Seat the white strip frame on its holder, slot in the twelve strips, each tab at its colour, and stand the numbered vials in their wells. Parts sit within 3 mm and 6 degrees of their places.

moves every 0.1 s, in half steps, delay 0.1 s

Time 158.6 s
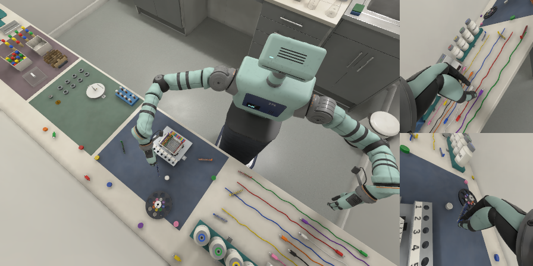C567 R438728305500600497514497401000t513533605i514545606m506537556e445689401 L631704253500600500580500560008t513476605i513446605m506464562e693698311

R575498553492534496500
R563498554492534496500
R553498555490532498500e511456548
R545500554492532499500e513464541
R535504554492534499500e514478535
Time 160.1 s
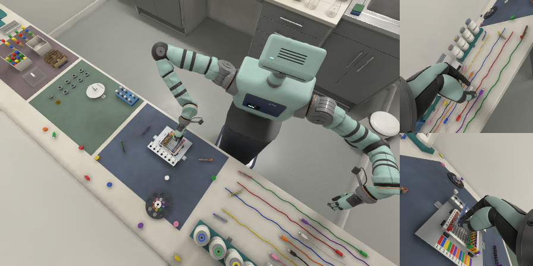C567 R465737337488597480441477423000t513533605i514545606m506537556e451654414 L631704253500600500580500560008t513476605i513446605m506464562e693698311

R499510506
Re500494490
R500498503
hold
hold
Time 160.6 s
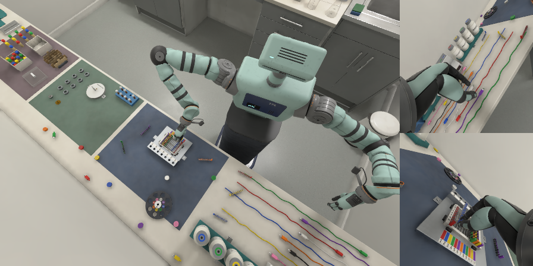C567 R464740338485597479437475426000t513533605i514545606m506537556e451654409 L631704253500600500580500560008t513476605i513446605m506464562e693698311

hold
hold
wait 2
R500498503498502501500
R500500503497502503500
R501506502494502502500
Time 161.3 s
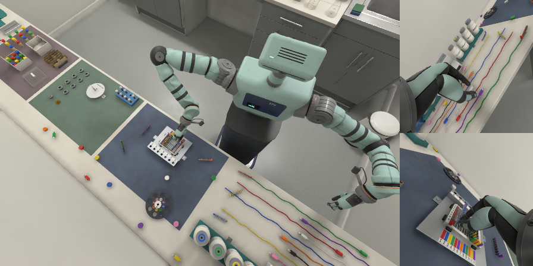C567 R464740338485597479437474427000t513533605i514545606m506537556e451654408 L631704253500600500580500560008t513476605i513446605m506464562e693698311

R503512503494502502500
R504512502495500504500
R504512499495500504500
R503510500497500503500e504492455
R501506504e504496473
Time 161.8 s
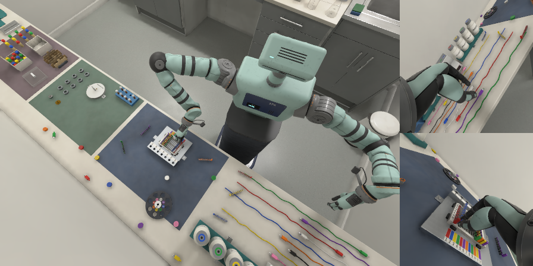C567 R465744338482595475437469429000t513533605i514545606m506537556e451653399 L631704253500600500580500560008t513476605i513446605m506464562e693698311

R501502507502500499500e502496490
R504500507506500495500
R503498503512500493500
R497498500515500490500
R496496498518500488500
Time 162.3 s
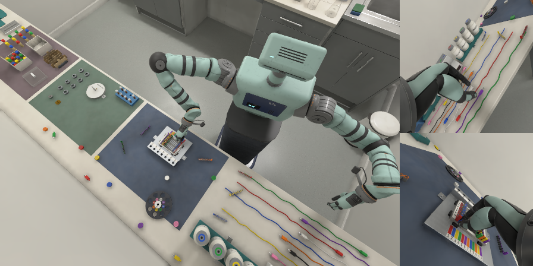C567 R465745339486597480436476427000t513533605i514545606m506537556e452651396 L631704253500600500580500560008t513476605i513446605m506464562e693698311

R496496495520500486500
R495496494520500486500
R495496494517500486500
R497498497509500492500
R498498501503500497500
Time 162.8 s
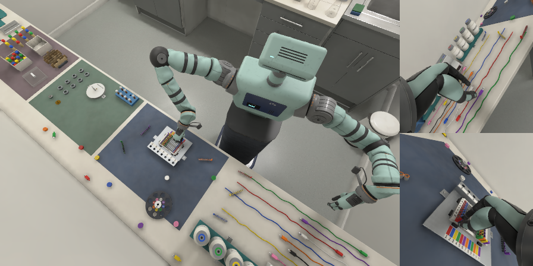C567 R465744338498600497434496425000t512533605i514545606m506537556e454646398 L631704253500600500580500560008t513476605i513446605m506464562e693698311

hold
hold
hold
R501498502
hold
hold
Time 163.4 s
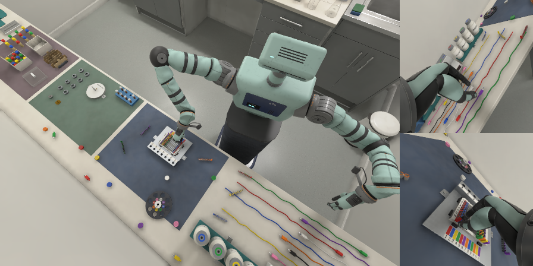C567 R465744338499600497434497425000t512533605i514545606m506537556e454645397 L631704253500600500580500560008t513476605i513446605m506464562e693698311

hold
hold
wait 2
R500496503t501506498i501494498
Rt500502499i500498499
Rt500499500i500501500
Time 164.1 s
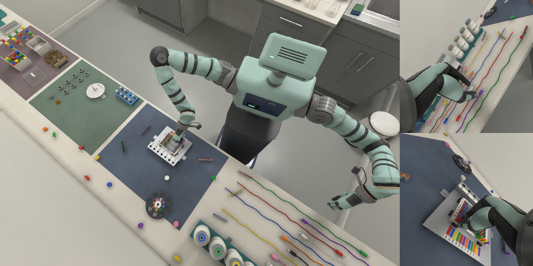C567 R465744338499600497434497425000t512533605i514545606m506537556e454645398 L631704253500600500580500560008t513476605i513446605m506464562e693698311

Rt500499500i500501500
Rt500498500i500502500
Rt500497500i500502500
Rt500495500i499506500m500500501
Rt500494500i499507500m500499503
Rm500500504
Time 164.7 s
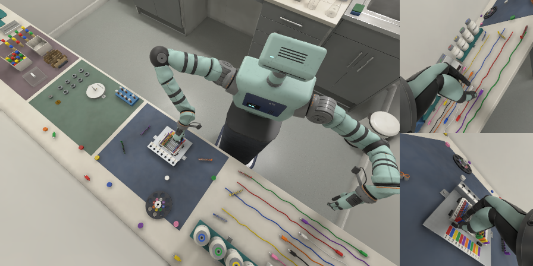C567 R465744338499600497434497425001t512529605i513549606m506537556e454645398 L631704253500600500580500560008t513476605i513446605m506464562e693698311

Ri500503499m500500504
hold
R501488502502500499500 L493496504
R500476500503500497500m499500502 L477496506500502500500
R498454501504500499500 L452498508
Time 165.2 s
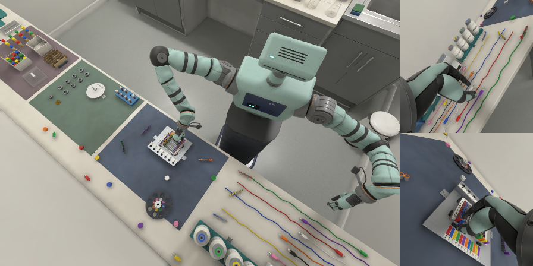C567 R465743338499600498434498425008t512525605i513554605m506536561e454645398 L630704253500600500580500560008t513476605i513446605m506464562e692698311

R497430503e508484560 L425498510500504500500e480484460
R496420501e519472557 L414496512500506500500e472484450
R496420501e549426522 L415496513498506501500e469484450
R493416501e581388498 L418498511e464488450
R484406500i500499500e585404515 L412498510500504503500e450494443
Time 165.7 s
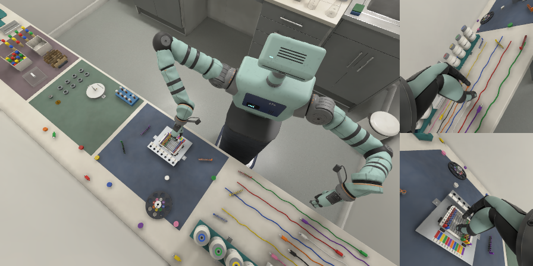C567 R464726338500600500435500424008t512524605i513554605m505536563e460635410 L611704256501600500582499557008t513476605i513446605m506464562e687693301

R475404498e564446540 L404496512500506503500e436500436
R451426497e520496546 L398496514498508501500e425504435
R431458495e479532538 L393496515500506500500e417508437
R437482495e467540522 L389496514501506502500e409510443
R457496499e476526509 L391496512500506503500e407510450
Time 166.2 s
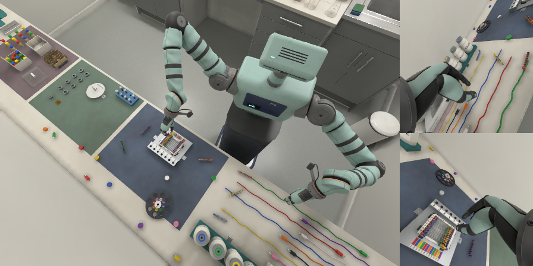C567 R454706336500600500434500425008t512524605i513553605m505536563e471625419 L585704259501600500585499553008t513476605i513446605m506464562e669692284

R482498500 L396496513498506501500e403508458
L401498515498506501500e401506465
L401496515500506503500e400506474
R503496503500500500500 L398498514500506503500e401506481
L399512513498506501500e404514491
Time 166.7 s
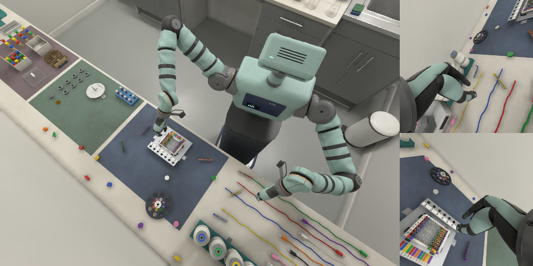C567 R448706336500600500434500424008t512524605i513553605m505536563e468628420 L556704262501600500588499548008t513476605i513446605m506464562e642693273

L406532512498506501500
L426558512500506503500
L450580508500506503500
L468592506498506501500
L484594506498506501500
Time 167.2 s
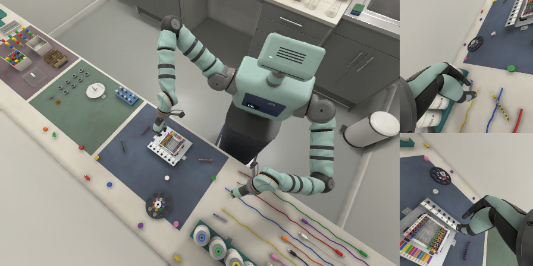C567 R447706336500600500434500424008t512524605i513553605m505536563e468628420 L533716265501600500590499543008t513476605i513446605m506464562e622701274

L493578504500506503500
L497558503501504502500e501544520
L501532502500502500500
hold
L503498500
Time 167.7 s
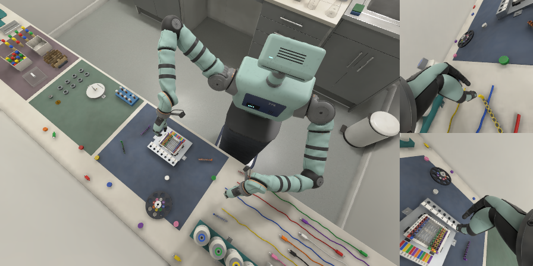C567 R447706336500600500434500425008t512524605i513553605m505536563e469628420 L530735265500600500592500539008t513476605i513446605m506464562e622713279

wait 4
R504496502
R507496502 L506498501
hold
hold
R501496502
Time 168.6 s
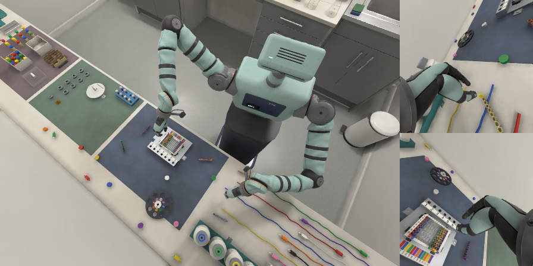C567 R448706336500600500434500424008t512524605i513553605m505536563e469628420 L530736265500600500592500539008t513476605i513446605m506464562e622714279

hold
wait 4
L505502496
L508512491
L508534494
L506550498500498500500
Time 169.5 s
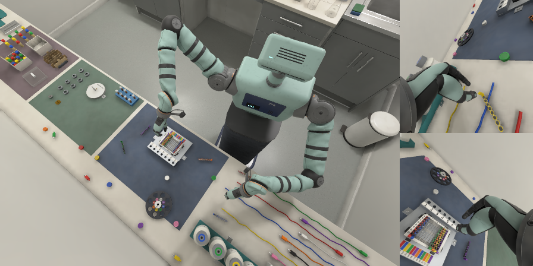C567 R448706336500600500434500424008t512524605i513553605m505536563e469628420 L531738263500600500592500539008t513476605i513446605m506464562e623714280

L504544499
L503530500
L501516502
hold
hold
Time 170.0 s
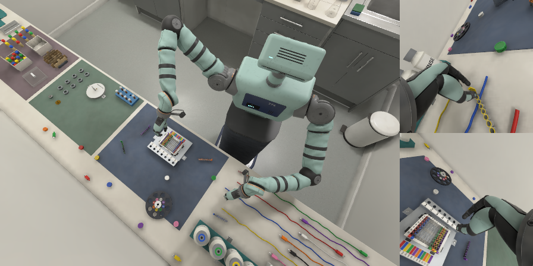C567 R448706336500600500434500424008t512524605i513553605m505536563e469628420 L531748263501600500592500540008t513476605i513446605m506464562e624719283

L504498502
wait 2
Lt500496500i500502500
Lt500494500i500505500
hold
Lt500495500i501505500
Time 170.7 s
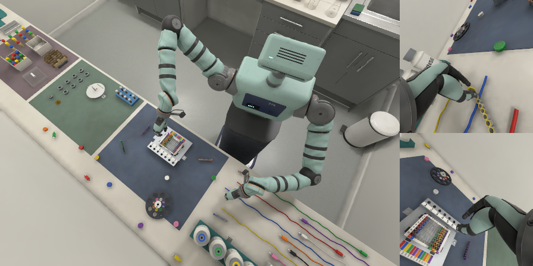C567 R448706336500600500434500424008t512524605i513553605m505536563e469628420 L531748263500600500592500540004t513473605i513448605m506464562e624719283

Lt500495500i501505500
Lt500495500i501505500
Lt500495500i501505500
Lt500497499i500503499
Lt501494497i501506497m500500498
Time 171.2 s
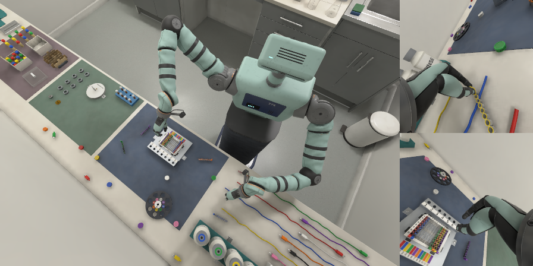C567 R448706336500600500434500424008t512524605i513553605m505536563e469628420 L531748263500600500592500540000t513467605i514453606m506464562e624719283

Li501507497m500500497
Li501504498
L501496502i500502499m500500497
L501494502i500501499
L503488500
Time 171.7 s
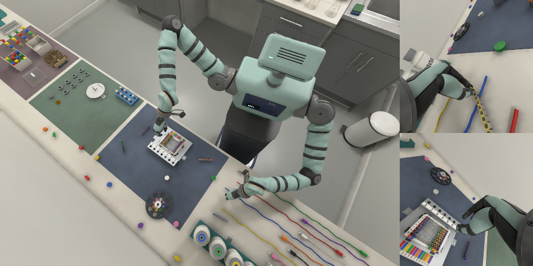C567 R448706336500600500434500424008t512524605i513553605m505536563e469628420 L531748263500600500592500540000t513469605i514457605m506463559e624719283

L503480500i500501499m500500498
L503466500
L503456500
L503460503
L503472503
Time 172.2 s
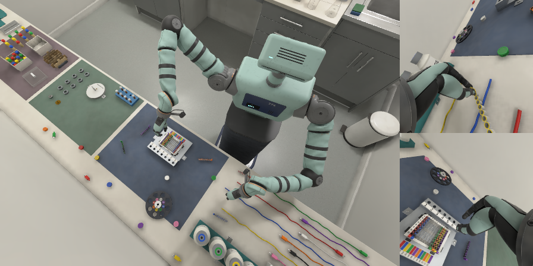C567 R448706336500600500434500424008t512524605i513553605m505536563e469628420 L531741263500600500592500540000t513469605i514456606m506463556e624716281

L501484502
hold
L503496500
hold
hold
L503494500500506500500
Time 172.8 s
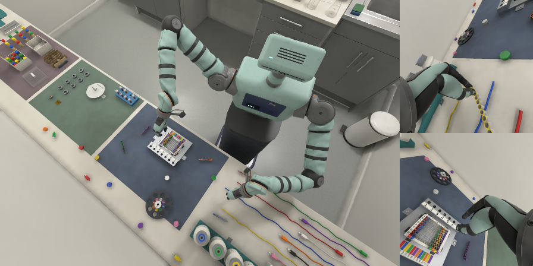C567 R448706336500600500434500424008t512524605i513553605m505536563e469628420 L531738263500600500592500540000t513468605i514456606m506463556e623714280

L501490502500512500500
L503486503500520500500
L504480505500528500500
L505478506500534500500
L505480509500536497500
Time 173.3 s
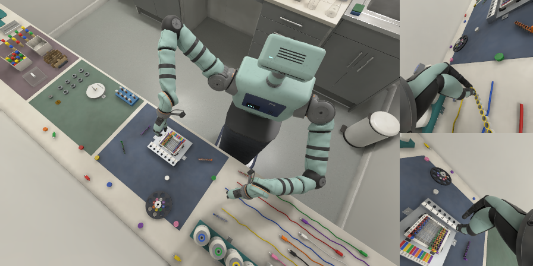C567 R448706336500600500434500424008t512524605i513553605m505536563e469628420 L532735264501600500597499522000t513468605i514456606m506463556e624712279

L505482512500534497500
L506482513502534499500
L507486515500534500500
L507488515499532498500
L507490512500524497500
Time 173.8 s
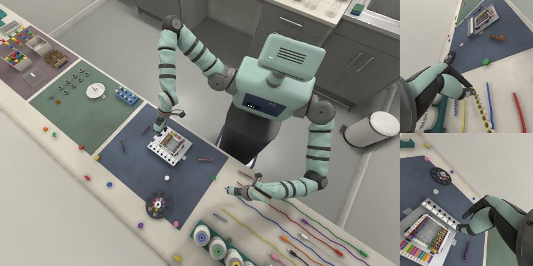C567 R448706336500600500434500424008t512524605i513553605m505536563e469628420 L533731267502600499599498489000t513468605i514456606m506463556e623709277

L505494509500516500500
L504496505
hold
hold
B500499499
B500492491
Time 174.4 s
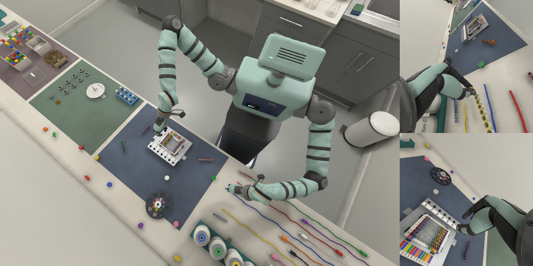C567 R448706336500600500434500424008t512524605i513553605m505536563e469628420 L533730268503600499598497479000t513468605i514456606m506463556e622708276

B500479476
B499466461
Li500502498 B498454448
B497446439
L496496508499500498500 B497442434
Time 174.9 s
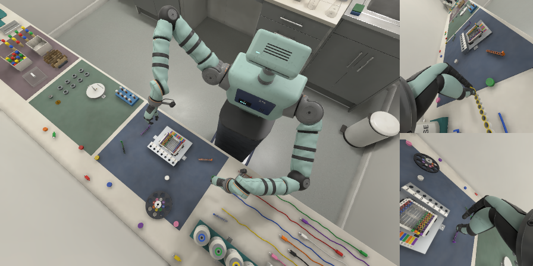C567 R431706357500600501426500432008t512524605i513553605m505536563e461628439 L509730280502600499595498468000t513468605i514456606m506463556e597707279

B497442434
B498447440
B498456449
B499467462
L508496494 B499481477
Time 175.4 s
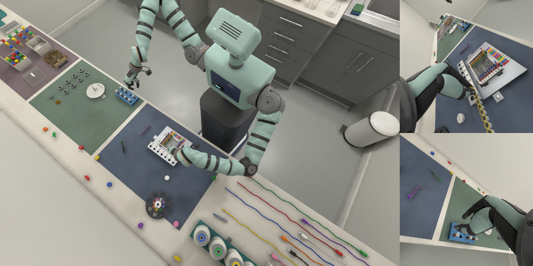C567 R402706409500600500413500451008t512524605i513553605m505536563e451628480 L459730317503600497585496447000t513468605i514456606m506463556e547707293

hold
hold
hold
hold
hold
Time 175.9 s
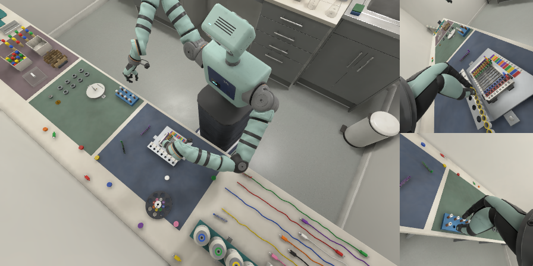C567 R401705417500600501411500455008t512524605i513553605m505536563e451628487 L454730322502600498583497444000t513468605i514456606m506463556e539707296

hold
hold
hold
hold
L504498499
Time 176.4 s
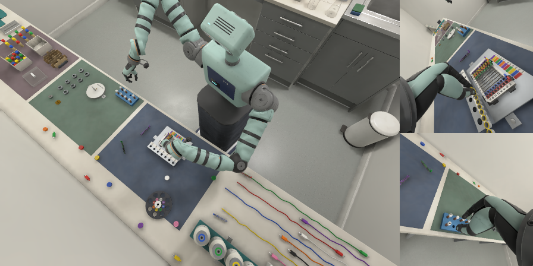C567 R399706418500600500411500455008t512524605i513553605m505536563e451628488 L453730323502600498583497444000t513468605i514456606m506463556e538707296

L501496502500502500500
L501492504500506500500
L505492506500514500500
L510492512499524498500
L511492517499532498500
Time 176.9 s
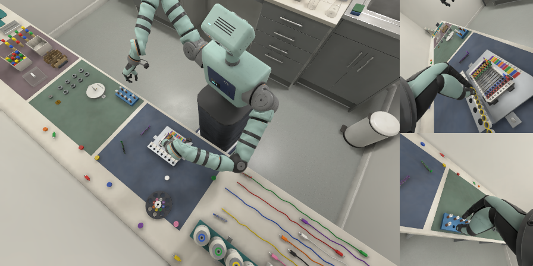C567 R399706418500600500411500455008t512524605i513553605m505536563e451628488 L453730323502600497579497439000t513468605i514456606m506463556e538707296

L512492518499536498500
L514494520499536498500
L514494520497536500500
L512496521497536500500
L512498521499536498500
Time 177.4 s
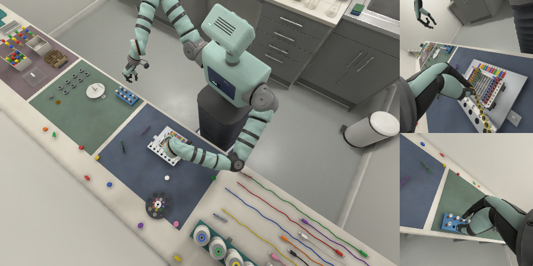C567 R399706418500600500411500455008t512524605i513553605m505536563e451628488 L456728328502600495555494417000t513468605i514456606m506463556e534705297

L514496520499536498500
L514496520500536500500
L514500520500536500500
L514502520497536500500
L514502520497536500500
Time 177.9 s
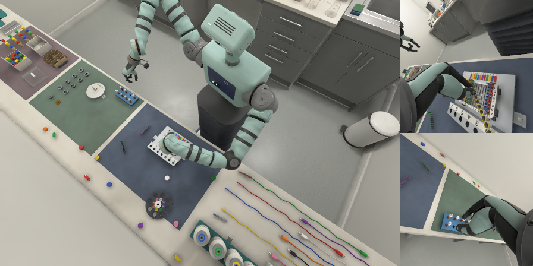C567 R399706418500600500411500455008t512524605i513553605m505536563e451628488 L459729334500600493523493403000t513468605i514456606m506463556e530703299

L512506518497536500500
L512510518497536500500t502493498i501503498
L511510514498536501500e482506515
L510512512498536501500
L509516511497536500500
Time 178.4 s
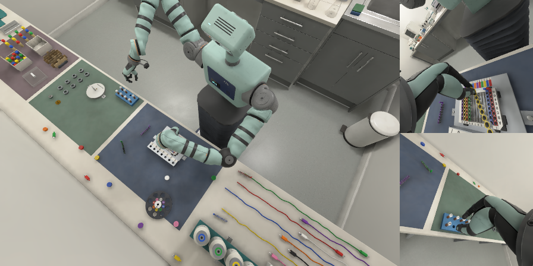C567 R399706418500600500411500455008t512524605i513553605m505536563e451628488 L462731339497600491488491401000t513468605i514456606m506463556e525703302

L506518508497536500500
L507518505498536501500
L505518503498532501500
L504518502498524501500
L503514500498516501500
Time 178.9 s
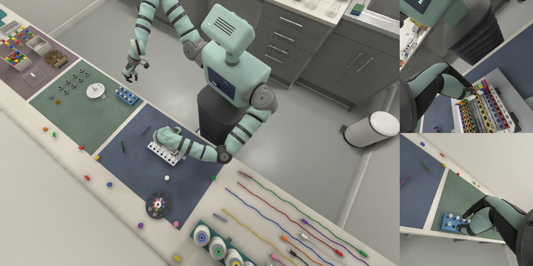C567 R399706418500600500411500455008t512524605i513553605m505536563e451628487 L463737341494599491455489411000t514469605i514456606m506463556e521703306

L503508500500508500500
L503502500
hold
hold
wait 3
L504498499495500504500
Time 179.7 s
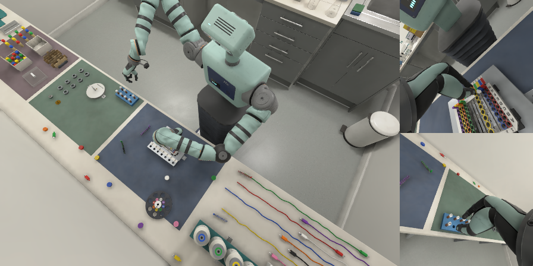C567 R399706418500600500411500455008t512524605i513553605m505536563e451628487 L463740341493599491449489415000t514469605i514456606m506463556e520704307

L503502497491500508500
L503506497491498508500
L504510499492498506500
L506512498494500505500
L507512499
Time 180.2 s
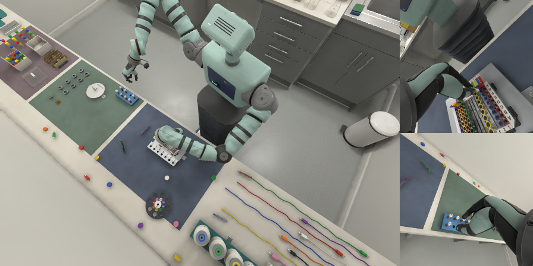C567 R400706418500600500411500455008t512524605i513553605m505536563e451628487 L463742340488598485450481415000t514469605i514456606m506463556e522706307

L506510501498500501500
L503506503
L504502505502500499500
L505500503505500496500
L504498502511500494500
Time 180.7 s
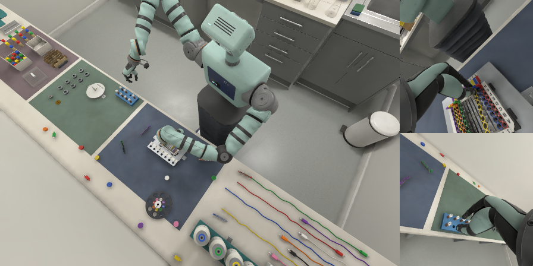C567 R400706418500600500411500455008t512524605i513553605m505536563e451628487 L463744340487598483451479416000t513469605i514456606m506463556e522708307

L502498499515500490500
L499496496520500486500
L496496493521500485500
L498496491520500486500
L499496493517500489500
